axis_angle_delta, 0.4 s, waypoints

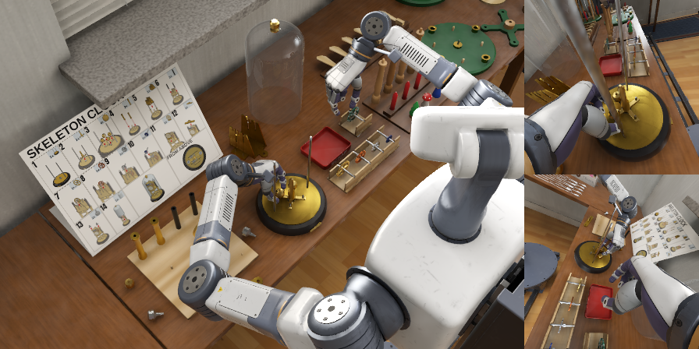R 510 -325 205, -17 5 -98, 26 97 0, 18, tips 15 24 124, 15 70 125, 7 43 74, -10 40 66, -21 39 59. L 515 -86 58, -37 -15 -92, -36 93 -1, 19, tips 15 -23 124, 16 -70 125, 6 -44 71, -10 -41 61, -22 -39 57. Base. Camera -84 528 1322, 43 -40 -81, -70 -71 -2

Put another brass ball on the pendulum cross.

right gripper: 1.8; thumb: 0.0 0.0 0.0; index: 0.0 -0.1 0.0; middle: 0.0 0.0 0.0; ring: 0.0 0.0 0.0; little: 0.0 0.0 0.0
left position: 0.6 0.3 2.6; rotation: -0.06 -0.84 -0.54 0.5; gripper: 1.9; thumb: 0.0 0.1 0.0; index: 0.0 -0.1 0.0; middle: 0.0 0.0 0.2; ring: 0.0 0.0 0.3; little: 0.1 0.0 0.2
